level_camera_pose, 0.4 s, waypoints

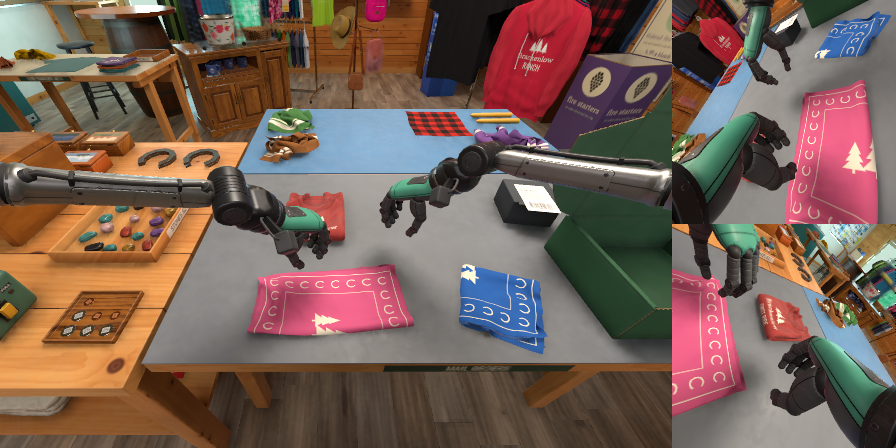R 138 413 450, -1 100 0, -77 -1 64, 33, tips 15 23 124, 21 71 125, 4 71 125, -12 72 122, -28 74 109. L -53 418 365, 1 100 1, -75 1 -66, 29, tips 16 -27 123, 21 -69 125, 4 -72 125, -12 -72 121, -27 -73 109. Base. Head 0 35. Camera 513, 0 67 74, 100 0 0
R535603363499600500423499564033t500500500i500500500m500500500r500500500l500500500 L487605341501600501425501434029t500500500i500500500m500500500r500500500l500500500 B500500500 E500500

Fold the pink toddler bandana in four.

R531606354498600500402498520034t500499500l500501500 L514607328502600501405502469034t500504501i500498500
